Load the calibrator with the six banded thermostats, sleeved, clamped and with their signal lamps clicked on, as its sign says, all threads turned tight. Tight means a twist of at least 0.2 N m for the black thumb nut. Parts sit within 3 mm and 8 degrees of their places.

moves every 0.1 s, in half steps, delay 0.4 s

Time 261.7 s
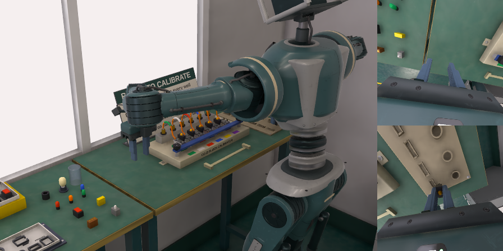C525 R592705700500600501586500551014e663627701 L462684587500600502569499572040e475612514

R407474484500486500500
R400488484502486499500
R398496484500486500500
R398500484501484502500
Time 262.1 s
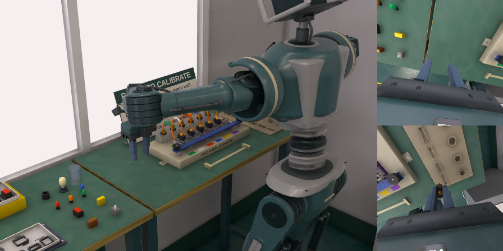C525 R578690698500600500583500556014e652629706 L463684587500600502569499572040e475612514

R401502485501484502500
R412506486501488502500
R428512487500490500500
R454522494500494500500
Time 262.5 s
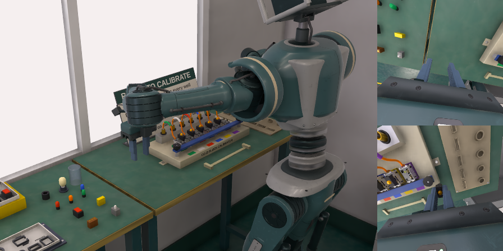C525 R556689695501600501576499566014e628635711 L462684587500600502569499572040e475612514

R479526497501496502500
R495518498
hold
hold
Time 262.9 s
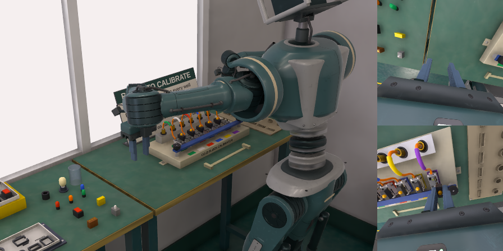C525 R540692692501600501570498571014e612638710 L462684587500600502569499572040e475612514

hold
hold
R500506500
R500514500
R500516500
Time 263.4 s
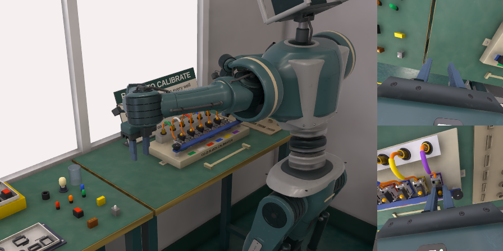C525 R539694692500600501570499572014e612639710 L462684587500600502569499572040e475612514

R500514500
R500508500
hold
hold
R500512500
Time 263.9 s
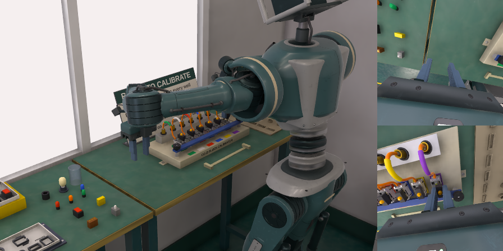C525 R539697692500600501570499572014e612640709 L462684587500600502569499572040e475612514

R500524500
R500532500
R500542500
R502544499
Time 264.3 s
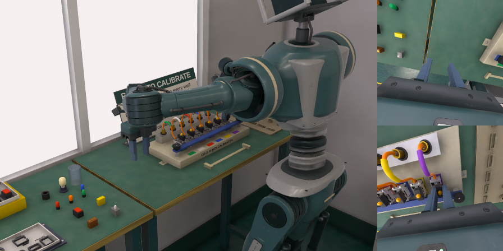C525 R539698692500600501570499572014e612641709 L462684587500600502569499572040e475612514

hold
hold
hold
R500528500
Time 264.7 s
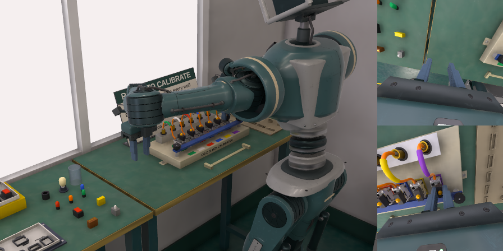C525 R539698692500600502570499572014e612641709 L463684586499600502569499572040e475612514

R500514500
R499506498
R499500498
R499498498
R500496500
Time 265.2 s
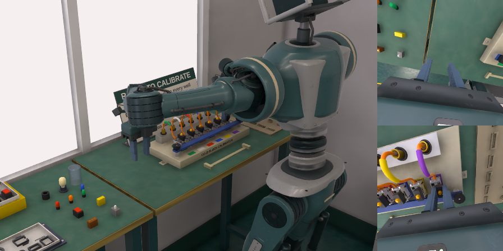C525 R539698692500600502570499572014e612641709 L463684587499600502569499572040e475612514

hold
R498496501498502501500
hold
R500496500500500500500
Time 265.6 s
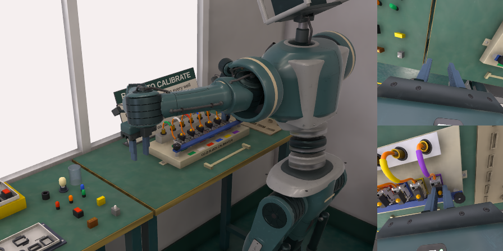C525 R539698692500600501570499572014e612641709 L462684587500600502569499572040e475612514

R500500500
hold
hold
hold
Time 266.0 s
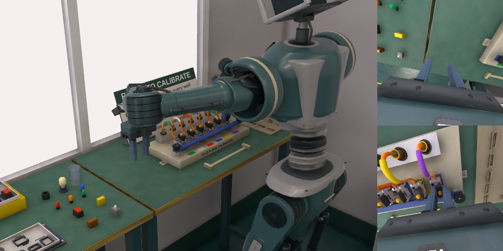C525 R539698692500600501570499571014e612641709 L462684587500600502569499572040e475612514

R500500500500500500515
hold
hold
hold
hold
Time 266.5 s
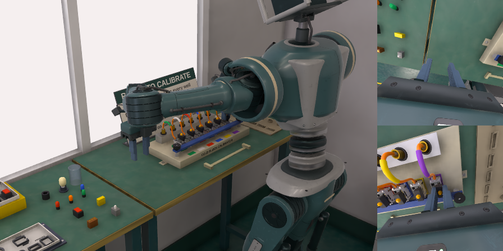C525 R539698692500600501570499571019e612641709 L462684587500600502569499572040e475612514

hold
R502476499
R504452500
R514438502
R530438505
R549440509
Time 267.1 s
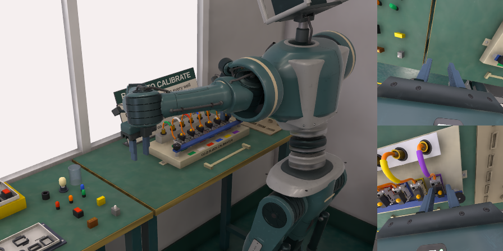C525 R539697692500600501570499571029e612640710 L462684587500600502569499572040e475612514

R564448510
R563456509
R554464509
R539474507
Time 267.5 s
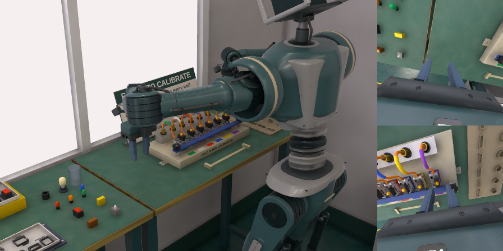C525 R544684693500600501570499571029e618634712 L462684587500600502569499572040e475612514

R525482505
R513492503
R504498500
hold
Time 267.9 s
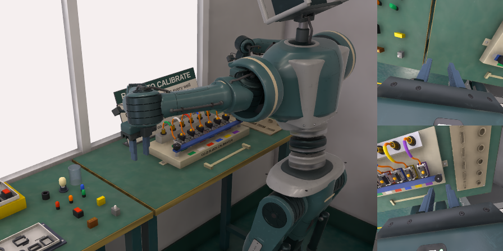C525 R557674695500600501570500571029e630629712 L462684587500600502569499572040e475612514

hold
hold
hold
hold
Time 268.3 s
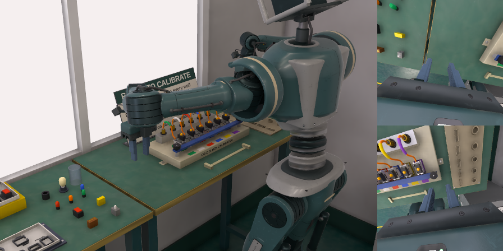C525 R559673695500600501570500571029e631629712 L462684587500600502569499572040e475612514

hold
hold
hold
hold
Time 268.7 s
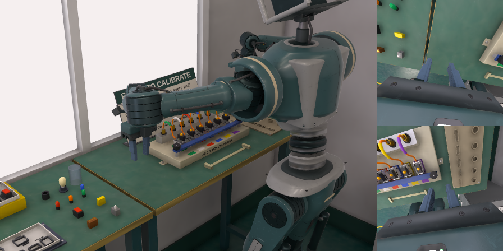C525 R559673695500600501570500571029e631629712 L462684587500600502569499572040e475612514

hold
hold
hold
hold
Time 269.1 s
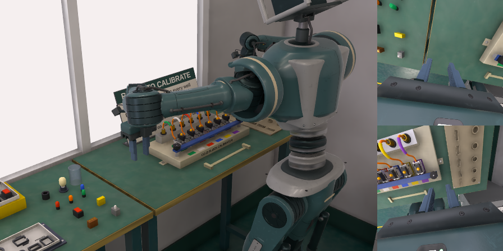C525 R559673695500600501570500571029e631629712 L462684587500600502569499572040e475612514

done
